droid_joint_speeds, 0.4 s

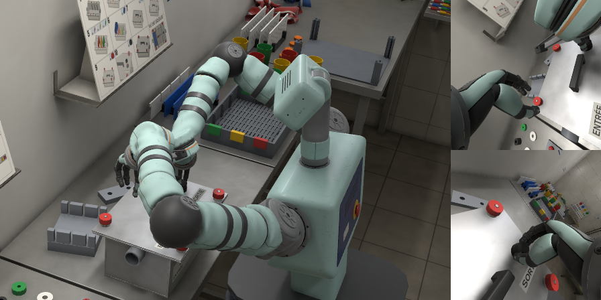R joints 126 29 -98 107 -114 126 -50, 383 -43 159, -1 -2 -100, 17 -98 2, 22, tips 13 22 104, 20 56 105, 5 58 105. L joints 136 90 -106 131 -98 61 -159, 419 176 268, 0 0 -100, -85 53 0, 34, tips 13 -16 104, 20 -63 105, 5 -63 105. Torso joints 227. Base. Camera -192 1438 1256, 26 -81 -53, -93 -36 11

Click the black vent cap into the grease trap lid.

[0.00, 0.00, 0.00, 0.00, 0.00, 0.00, 0.00, 0.67, -0.004, -0.065, 0.020, 0.005, 0.033, 0.009, 0.001, 0.036, 0.011, 0.00, 0.00, 0.00, 0.00, 0.00, 0.00, 0.00, 0.57, 0.000, 0.000, 0.000, 0.000, 0.000, 0.000, 0.000, 0.000, 0.000, 0.001, 0.000, 0.000, 0.000]
